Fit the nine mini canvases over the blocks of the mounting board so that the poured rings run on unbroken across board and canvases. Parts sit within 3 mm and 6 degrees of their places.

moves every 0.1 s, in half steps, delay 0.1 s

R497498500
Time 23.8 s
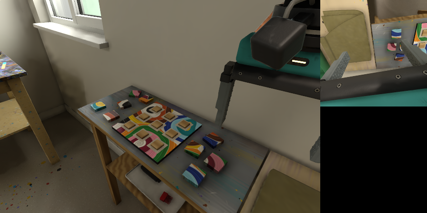C533 R535536295500600500419500559110

E491510
E469535
E440569
E414598
E402612
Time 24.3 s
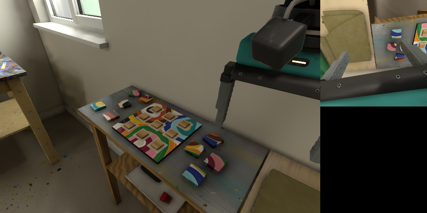C533 R535537296500600500419500559110

E408606
E432579
hold
hold
hold
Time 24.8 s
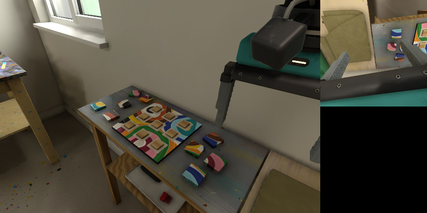C533 R535537296500600500419500559110

hold
hold
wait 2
R498514511503502498460
R502532526508504494460
R506560548514506489466
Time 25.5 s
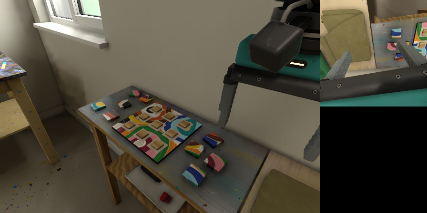C533 R535538297500600501420500560089

R508578561516508485500
R509592571519510483500
R510596574519510482500
R509596575522510482500
R511596575521510482500
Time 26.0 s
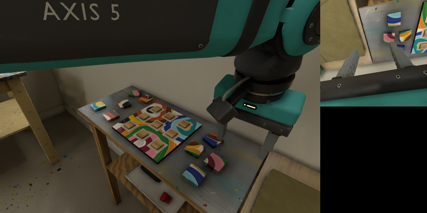C533 R538559313513598515424500565066

R510596573521510482500
R512598573521510481500
R510598573519510482500
R510598571517510481500
R509592567516510482500
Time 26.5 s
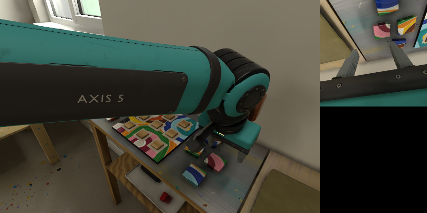C533 R541580328526593526429500571066

R509584559515508484500
R505566544512506487500
R502548527508504491500
R499526510
hold
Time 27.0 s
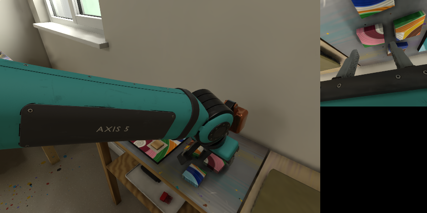C533 R543596338537587533433500574066

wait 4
R497496500
R496494499
hold
hold
hold
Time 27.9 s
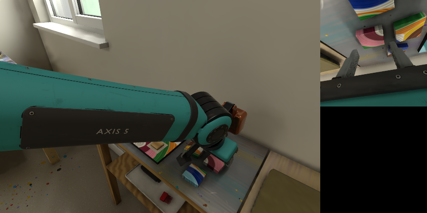C533 R542596338537587533433500574066

R500514500
R500528500
R500536500
R499528499
R499516499
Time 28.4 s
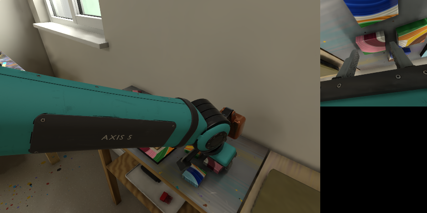C533 R543601338537587533433500574066

hold
hold
hold
R497496500500500500477
hold
hold
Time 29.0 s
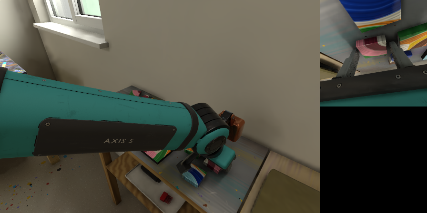C533 R543603338537587533433500574056

hold
R497494500
R494476500500496500500
R489454503500492500500
R471444511500480500500
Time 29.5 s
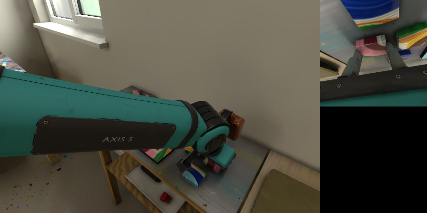C533 R542600339536587534432500573051

R455448521500468500500
R444462528500458500500
R440474529501454501500
R439482530501452502500
R438486530503454501500
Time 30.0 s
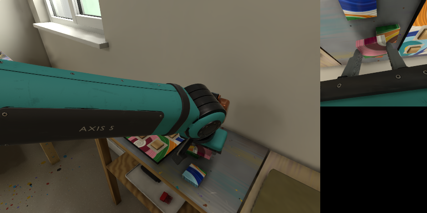C533 R532592344526587542415500553051

R439490530500454500500
R439492529500454500500
R441494530501454502500
R440494529501454502500
R439496529500454502500
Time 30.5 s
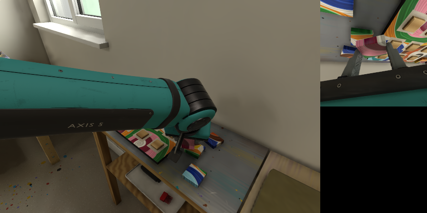C533 R519590351510587549402500519051

R438496528500454500500
R440498529502454500500
R440498529500454500500
R440498530500454502500
R440500528500454502500
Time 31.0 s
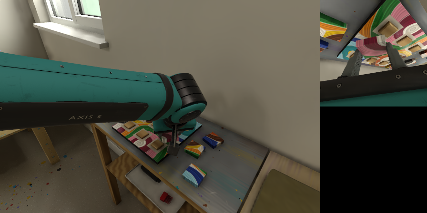C533 R505590357492587549401501483051

R440500530500454502500
R440502528500454500500
R440502529500454500500
R439504527502454501500
R442508528502456501500
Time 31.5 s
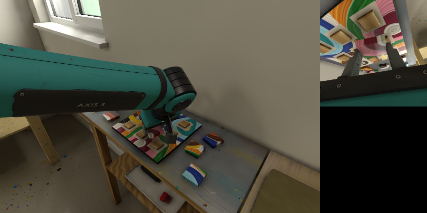C533 R491591365474587542416501446051

R448512526501460503500
R460518520499470502500
R474520512499480502500
R485514505500490500500
hold
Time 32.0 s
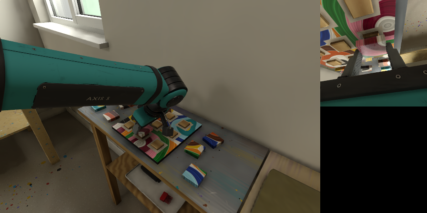C533 R482595369464587535430500429051

hold
hold
R501506499
R503516500
R503520500
R501518499
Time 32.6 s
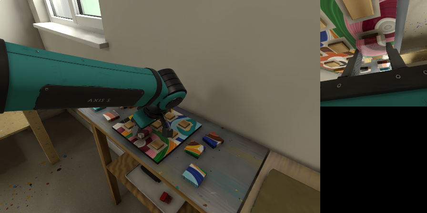C533 R483597369464587535430500428051

R499514499
R499510499
hold
hold
R499500499500500500515
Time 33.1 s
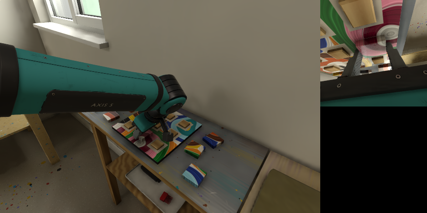C533 R483600369464587535430500428051

hold
hold
hold
R497494500
R494476503
R486456511
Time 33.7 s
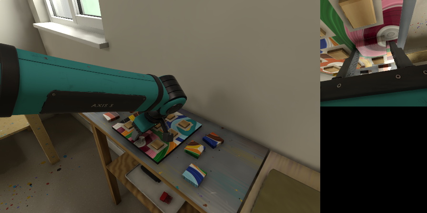C533 R483600369464587535430500428066

R460446534500502500500
R433452560503504500500
R410468580
R402480586501504501500
R399490588501504501500
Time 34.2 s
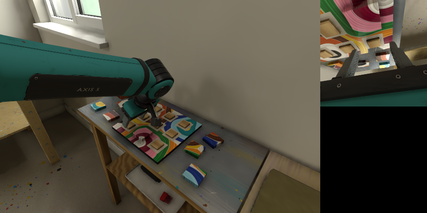C533 R471591380465587536429500430066

R399494589501506501500
R398498588504506501500
R399500589503506503500
R399504589503504503500
R399508590501504501500
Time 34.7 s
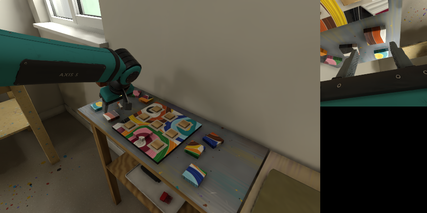C533 R448591400466586538426500433066

R403514585501504501500
R412518577503506503500
R434524557
R459524536
R480516514
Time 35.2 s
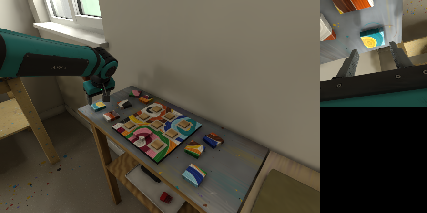C533 R430594417467586539424500435066

R493508505
hold
hold
hold
hold
hold
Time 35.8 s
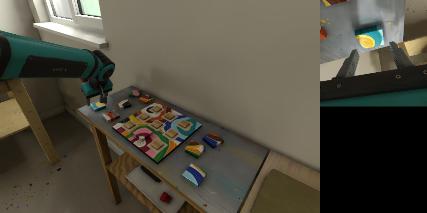C533 R428597419466585540424500435066

R501496496
hold
hold
R501498498
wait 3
R503512497
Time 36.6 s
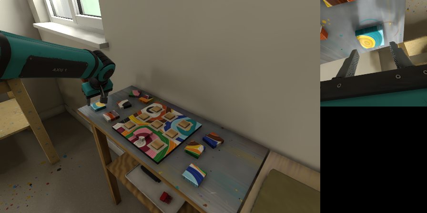C533 R428597419466585540424500435066

R503526497501500498500
R503534497
R501528498
R500516497
hold
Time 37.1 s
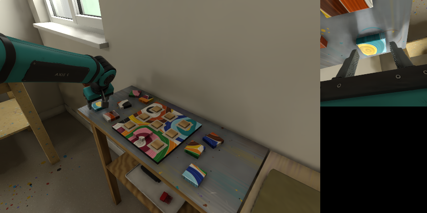C533 R428603419467585540424500435066

hold
hold
R501496498500500500477
hold
hold
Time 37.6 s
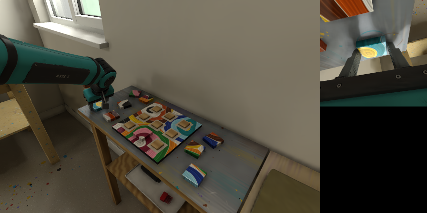C533 R429603419467585540424500435051

hold
R500494497
R504476495500502500491
R514456493500506500500
R544444482500520500500
R574448470500532500500
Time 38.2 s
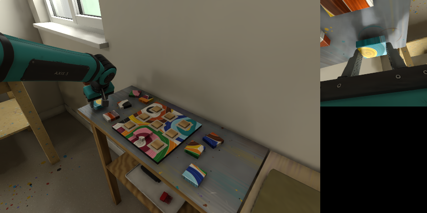C533 R430599418468585541422500437051

R595460462500542500500
R602472461500544500500
R603482459500546500500
R603486460501546498500
R604490458501546498500
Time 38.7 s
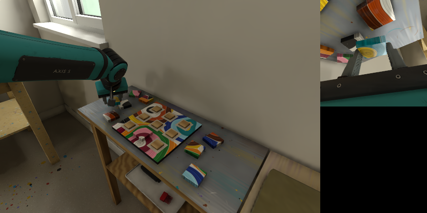C533 R454591409483585550405499469051

R604492459499546497500
R605494461499546498500
R603494459500546498500
R603496461500546498500
R603498460500548498500
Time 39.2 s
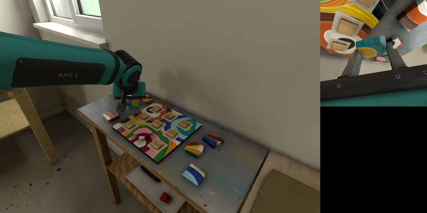C533 R475590401500585552400500500051

R605500460500548498500
R602500460500546498500
R602500458500546498500
R603502458499546498500
R605504460500546500500
